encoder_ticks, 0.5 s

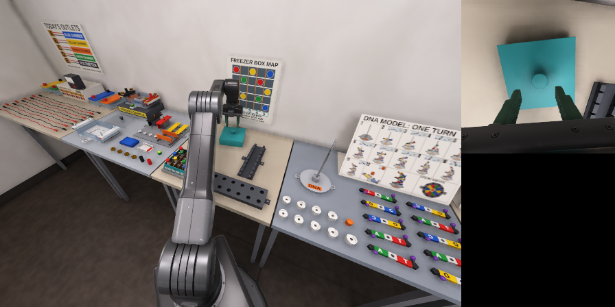R joints 29 66 26 0 88 9, 670 -410 905, 0 0 -100, -61 -79 0, 52. Torso joints 395. Base. Camera -91 -38 1443, 67 -32 -67, -43 -90 0
2375,2799,2347,2048,3048,2150,52,395,0,0,2048

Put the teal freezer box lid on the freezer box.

2380,2823,2318,2048,3049,2143,52,395,0,0,2048
